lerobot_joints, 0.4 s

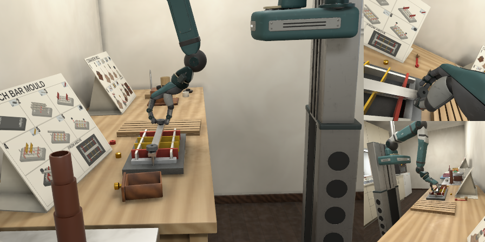R joints 0 66 127 -53 19, 465 24 81, 6 19 -98, 97 -26 1, 33, tips 15 23 125, 24 70 126, 7 71 125. Torso joints 869. Base. Camera 183 1248 412, 16 -95 -26, -99 -15 -5
{"j1.pos": 0.2, "j2.pos": 66.3, "j3.pos": 127.3, "j4.pos": -52.8, "j5.pos": 18.8, "grip.pos": 34, "thumb_x.pos": 15.0, "thumb_y.pos": 23.0, "thumb_z.pos": 124.6, "index_x.pos": 23.6, "index_y.pos": 70.2, "index_z.pos": 125.5, "middle_x.pos": 6.6, "middle_y.pos": 71.0, "middle_z.pos": 125.1, "t1.pos": 868.6, "forward.pos": 0.0, "left.pos": 0.0, "turn_left.pos": 0.0}

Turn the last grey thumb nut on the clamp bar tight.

{"j1.pos": 0.2, "j2.pos": 64.7, "j3.pos": 126.9, "j4.pos": -48.8, "j5.pos": 6.0, "grip.pos": 34, "thumb_x.pos": 15.3, "thumb_y.pos": 23.1, "thumb_z.pos": 124.7, "index_x.pos": 23.6, "index_y.pos": 70.1, "index_z.pos": 125.5, "middle_x.pos": 6.6, "middle_y.pos": 70.8, "middle_z.pos": 125.1, "t1.pos": 868.6, "forward.pos": 0.0, "left.pos": 0.0, "turn_left.pos": 0.0}
